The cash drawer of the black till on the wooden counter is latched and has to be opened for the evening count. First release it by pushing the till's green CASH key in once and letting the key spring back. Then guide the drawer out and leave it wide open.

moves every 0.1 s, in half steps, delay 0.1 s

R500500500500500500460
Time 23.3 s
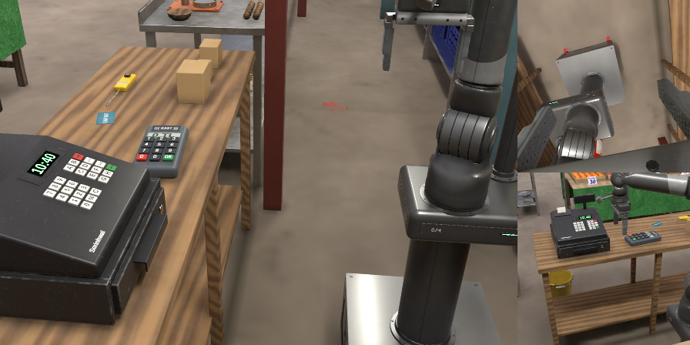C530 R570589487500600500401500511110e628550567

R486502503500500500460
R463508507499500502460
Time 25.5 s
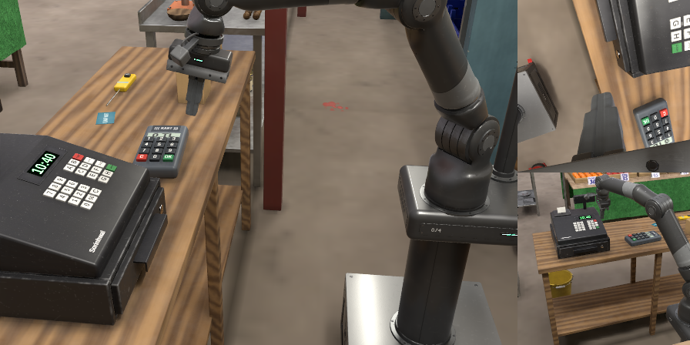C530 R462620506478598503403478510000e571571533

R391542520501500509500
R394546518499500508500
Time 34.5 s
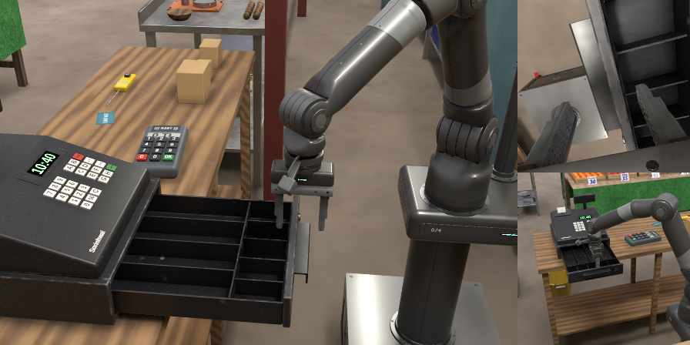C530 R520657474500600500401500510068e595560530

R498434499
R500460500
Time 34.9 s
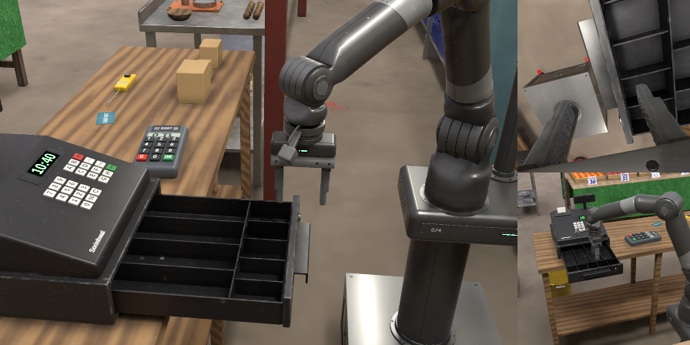C530 R520647474500600500401500511068e597559532

hold
R500500500
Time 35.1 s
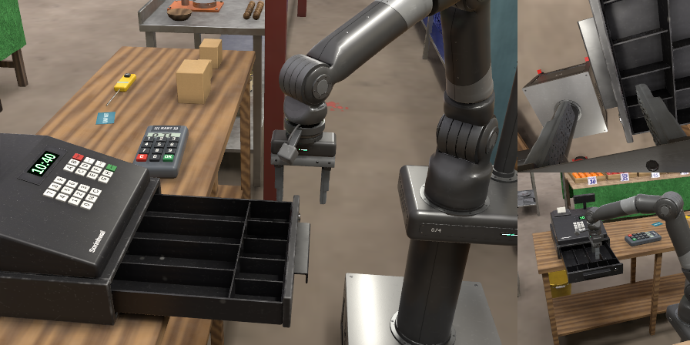C530 R520647474500600500401500511068e597559532

hold
hold
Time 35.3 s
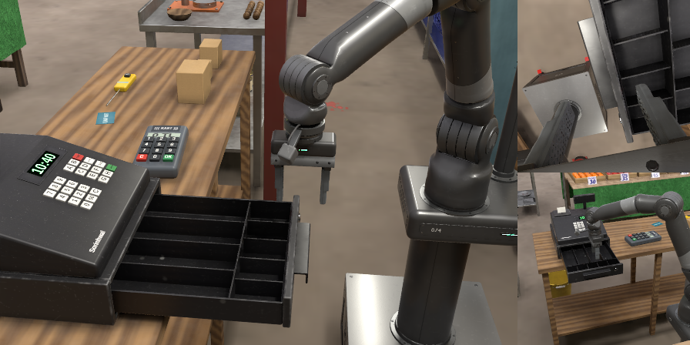C530 R520647474500600500401500511068e597559532

hold
hold
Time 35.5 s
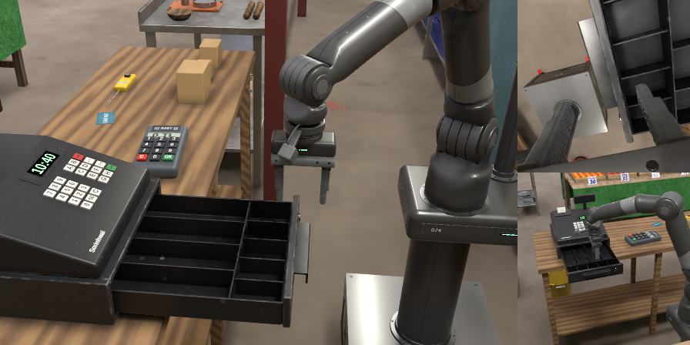C530 R520647474500600500401500511068e597559532

hold
hold
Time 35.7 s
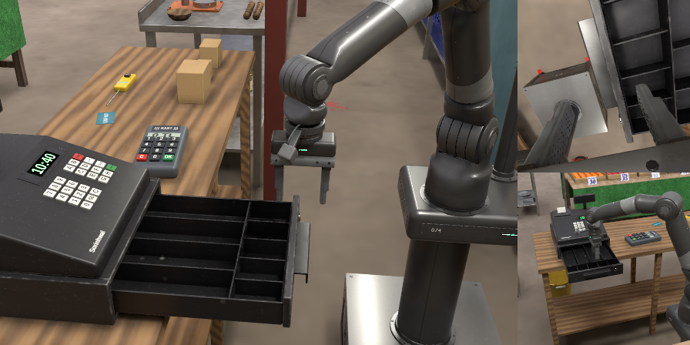C530 R520647474500600500401500511068e597559532

done
